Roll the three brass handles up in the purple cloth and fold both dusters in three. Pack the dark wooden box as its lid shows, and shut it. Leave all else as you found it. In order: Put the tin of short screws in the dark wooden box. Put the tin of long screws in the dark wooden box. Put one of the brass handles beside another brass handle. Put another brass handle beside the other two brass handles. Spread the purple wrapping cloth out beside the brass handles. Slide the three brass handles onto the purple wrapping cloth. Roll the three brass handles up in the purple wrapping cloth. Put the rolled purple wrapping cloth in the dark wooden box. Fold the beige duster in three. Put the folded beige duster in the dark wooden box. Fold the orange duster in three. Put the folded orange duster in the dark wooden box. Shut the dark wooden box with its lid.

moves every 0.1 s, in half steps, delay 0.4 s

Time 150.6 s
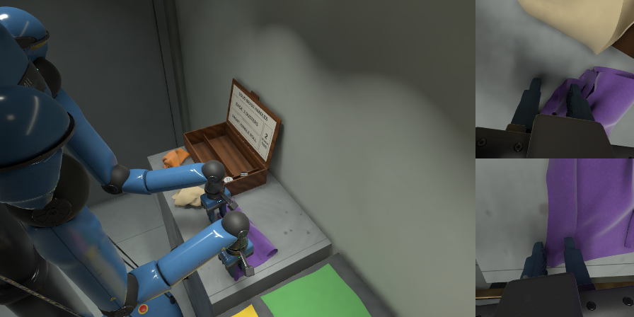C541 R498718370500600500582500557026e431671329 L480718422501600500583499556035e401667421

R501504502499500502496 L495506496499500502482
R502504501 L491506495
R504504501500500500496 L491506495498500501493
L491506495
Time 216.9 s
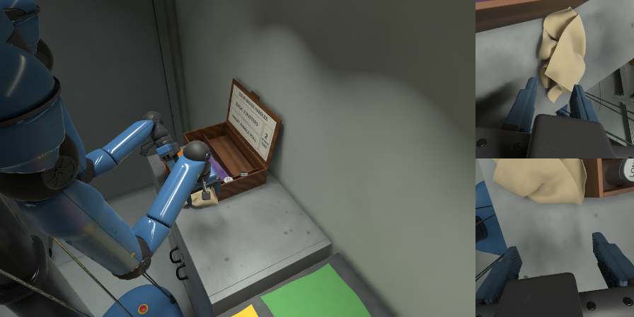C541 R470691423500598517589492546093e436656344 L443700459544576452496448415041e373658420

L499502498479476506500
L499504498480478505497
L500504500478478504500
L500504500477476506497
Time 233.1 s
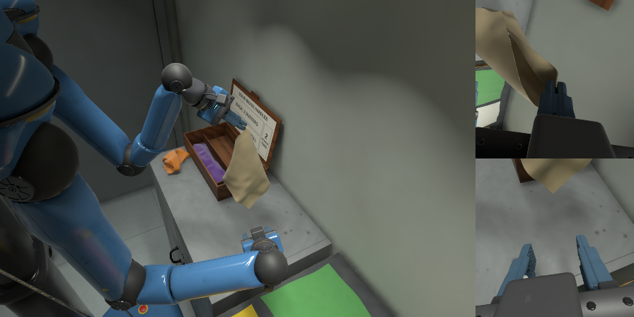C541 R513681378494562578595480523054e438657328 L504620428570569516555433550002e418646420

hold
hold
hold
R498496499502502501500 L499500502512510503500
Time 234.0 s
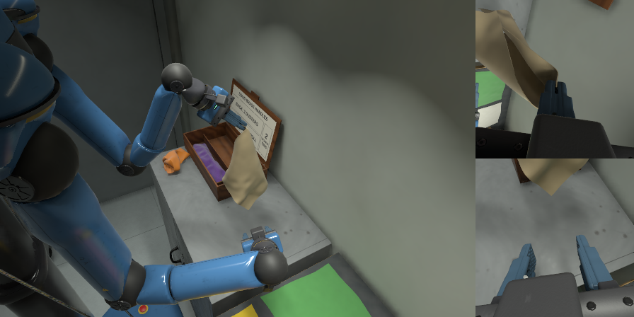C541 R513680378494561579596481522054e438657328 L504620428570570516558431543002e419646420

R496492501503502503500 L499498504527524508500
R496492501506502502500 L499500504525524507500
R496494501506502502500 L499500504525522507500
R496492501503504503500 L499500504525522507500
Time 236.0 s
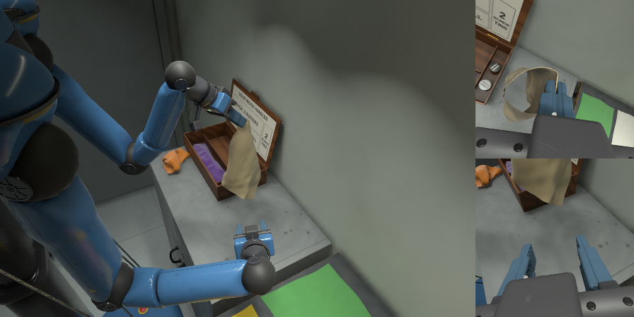C541 R509673380498546589599487508054e431658328 L503620432566572522556472422002e421645420

R496494501505504504500 L499500502524524509500
R496494501 L499500502524524509500
R495492503504502501500 L499500502524524509500
R495492503505502504500 L499498502524524509500
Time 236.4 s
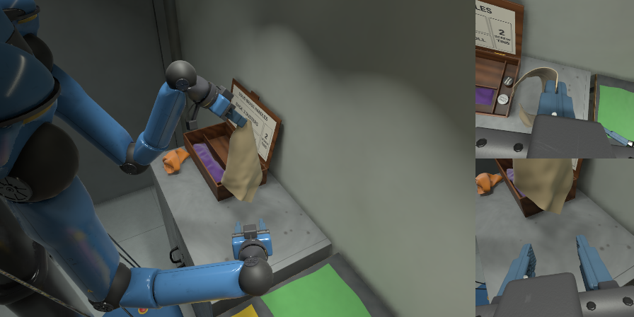C541 R508671380499543590599489506054e429658328 L503620432565572523542491409002e421644420

R496494501505502504500 L499498502524524509500
R496494501506504502500 L499500502524524509500
R496494501506504502500 L499500502524524509500
R496494501503502503500 L499500502524524511500
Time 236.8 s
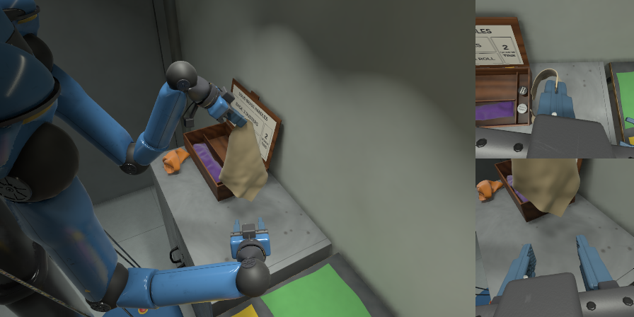C541 R507670380500540592599491504054e428658328 L503621433564572525524512404002e421644420

R498494501503502503500 L499500502524524511500
R498494501506502502500 L500498500524524511500
R498494501506504502500 L500498500522524511500
R496494501503504503500 L499500502522524511500
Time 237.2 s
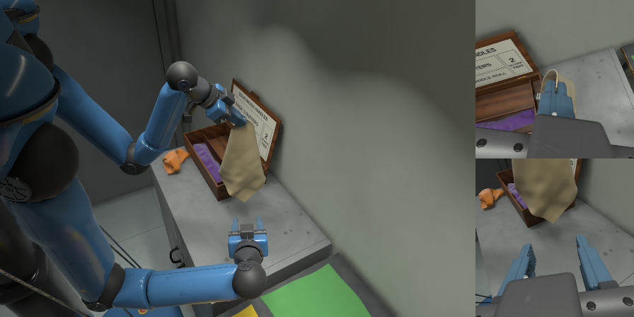C541 R506668380502537593600492501054e426658328 L503621433564572526504531405002e422644419

R496494501503502503500 L497500503524524511500
R498494501506502502500 L497498503524524511500
R497494503506502502500 L499498502522524511500
R497494503503502503500 L499500502522524511500
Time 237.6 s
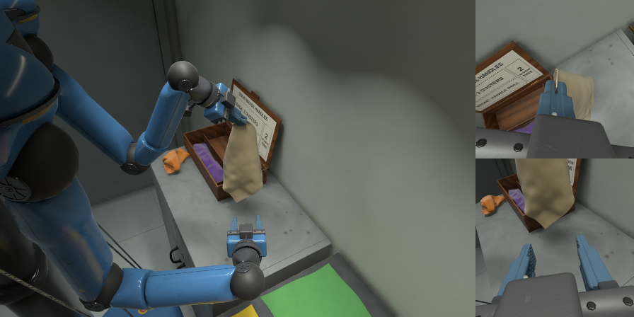C541 R506667381503533594600494499054e424658328 L504621434563573527483547413002e422644419

R498494501503504503500 L499500502524524511500
R496494501506504502500 L499498502524524511500
R496494501506502502500 L499498502524524511500
R498494501503502503500 L498500501524524511500
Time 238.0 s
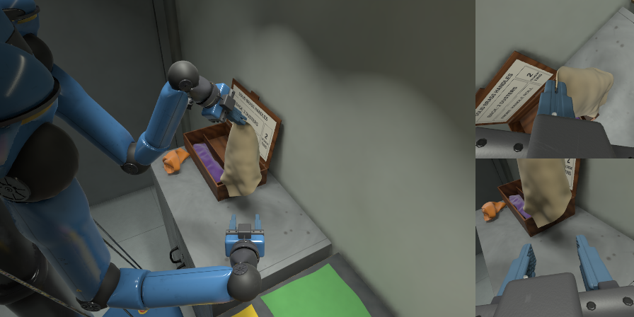C541 R505666381504530595600496497054e423658328 L503620434562573528464559428002e422644419

R498496501503502503500 L499500502522524511500
R498496501504502501500 L499500502521524508500
R498498501504502501500 L499500502513514506500
hold
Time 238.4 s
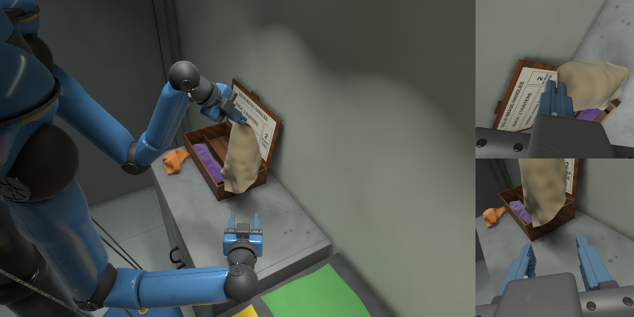C541 R504665381506527596600498494054e421658328 L503620435561573530446566448002e422644419

hold
R500498500
hold
hold
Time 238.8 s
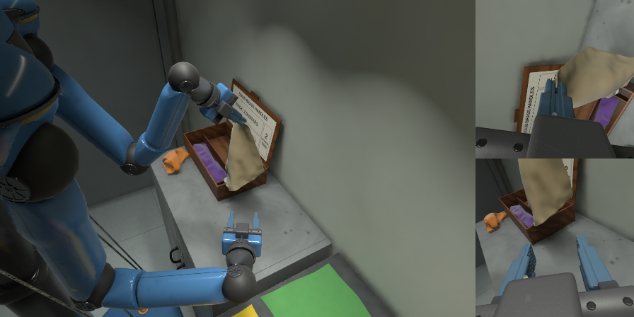C541 R504664382507525597600500493054e420657328 L503621435561573531437568464002e422644419

hold
hold
hold
hold
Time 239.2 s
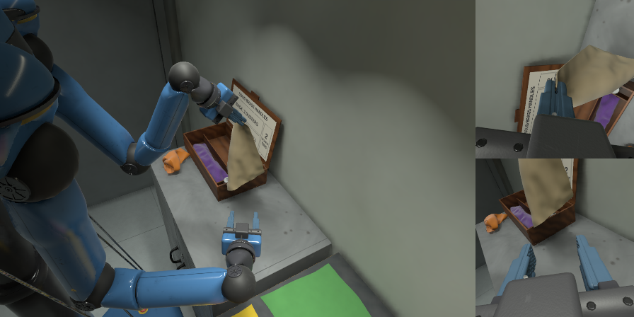C541 R504664382507525597600500493054e420658328 L503621435561573531437568464002e422644419

hold
hold
hold
hold
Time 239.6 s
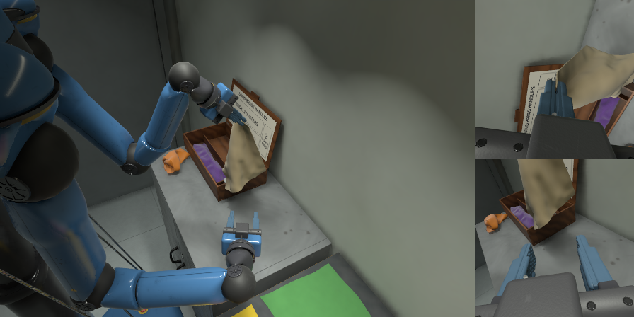C541 R504664382507525597600500493054e420658328 L503621435561573531437568464002e422644419

hold
hold
hold
hold
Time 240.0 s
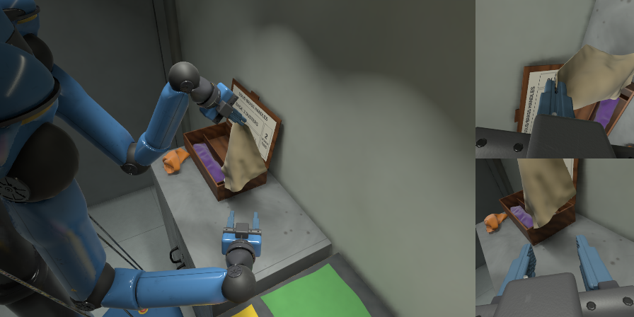C541 R504664382507525597600500493054e420658328 L503621435561573531437568464002e422644419

hold
hold
hold
hold
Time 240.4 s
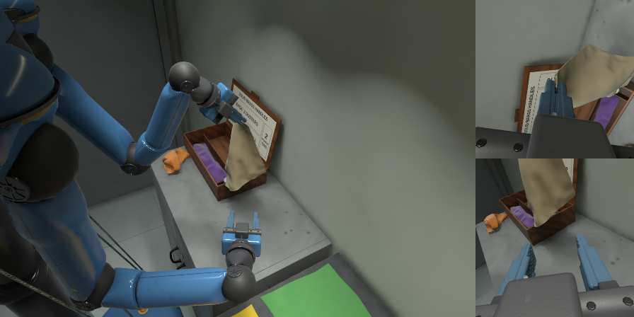C541 R504664382507525597600500493054e420658328 L503621435561573531437568464002e422644419

hold
hold
hold
hold
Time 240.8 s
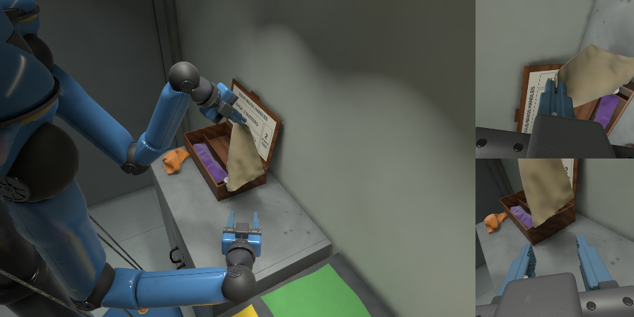C541 R504664382507525597600500493054e420658328 L503621435561573531437568464002e422644419

hold
hold
hold
hold
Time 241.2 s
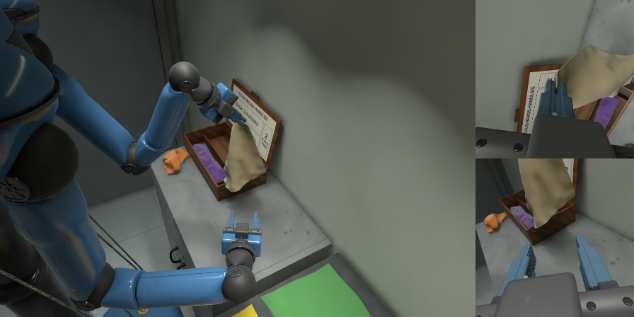C541 R504664382507525597600500493054e420658328 L503621435561573531437568464002e422644419

hold
hold
hold
hold
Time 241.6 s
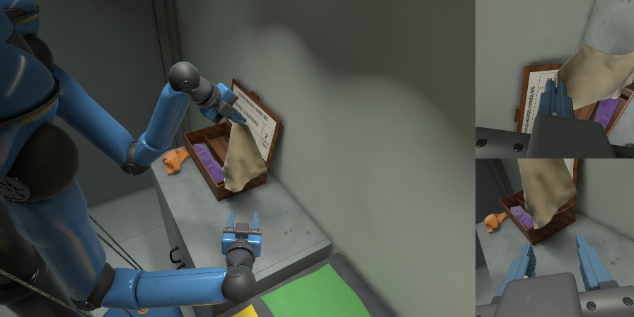C541 R504664382507525597600500493054e420658328 L503621435561573531437568464002e422644419

hold
hold
hold
hold
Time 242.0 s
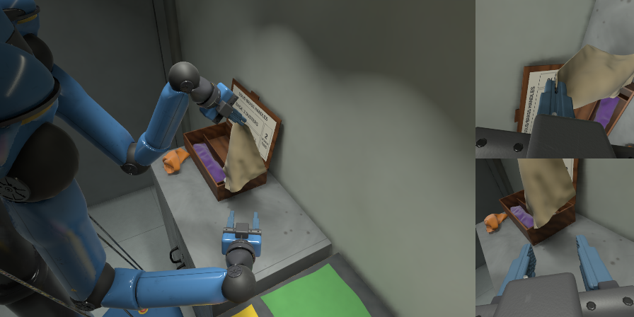C541 R504664382507525597600500493054e420658328 L503621435561573531437568464002e422644419

hold
hold
hold
hold
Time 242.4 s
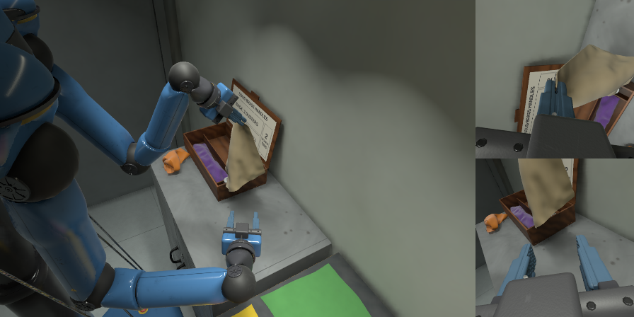C541 R504664382507525597600500493054e420658328 L503621435561573531437568464002e422644419

hold
hold
hold
hold
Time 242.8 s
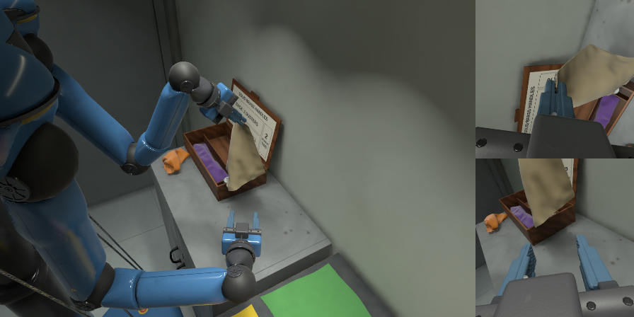C541 R504664382507525597600500493054e420658328 L503621435561573531437568464002e422644419

hold
hold
hold
hold
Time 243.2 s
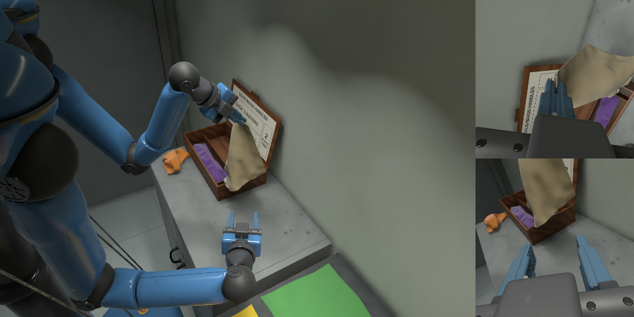C541 R504664382507525597600500493054e420658328 L503621435561573531437568464002e422644419

hold
hold
hold
hold
